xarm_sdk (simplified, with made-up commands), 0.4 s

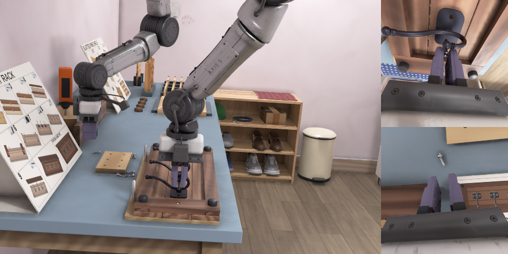R 181 -86 62, 0 0 -100, -9 100 0, 17. L -90 263 68, 0 0 -100, -100 1 0, 8. Base. Camera -96 1296 462, -1 -97 -25, -100 0 6
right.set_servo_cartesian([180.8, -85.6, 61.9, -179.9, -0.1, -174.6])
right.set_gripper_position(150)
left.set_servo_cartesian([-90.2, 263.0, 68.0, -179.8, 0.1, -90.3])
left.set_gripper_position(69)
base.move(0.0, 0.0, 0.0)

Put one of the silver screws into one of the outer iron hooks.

right.set_servo_cartesian([180.6, -85.7, 61.9, -179.8, -0.1, -174.6])
left.set_servo_cartesian([-90.2, 262.9, 57.4, -179.8, 0.1, -90.4])
left.set_gripper_position(2)
base.move(0.0, -0.2, 0.0)
